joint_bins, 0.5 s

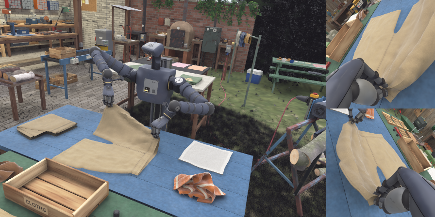R joints -41 136 45 120 100 -35 28, 486 -125 976, 0 0 -100, 76 65 0, 0, tips 14 37 125, 22 51 126, 2 53 127, -11 42 119, -27 49 110. L joints 61 60 -53 101 81 -67 -5, 562 269 888, -1 0 -100, -77 63 0, 0, tips 15 -37 125, 22 -51 126, 1 -52 125, -13 -47 122, -27 -49 110. Torso joints 592. Base. Camera 1793 793 1621, -86 -34 -38, -40 91 9

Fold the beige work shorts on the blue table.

119 136 146 91 162 111 91 0 128 128 128 128 128 128 128 128 128 128 128 128 128 128 128 136 120 129 116 129 121 123 0 128 128 128 128 128 128 128 128 128 128 128 128 128 128 128 128 128 128 128
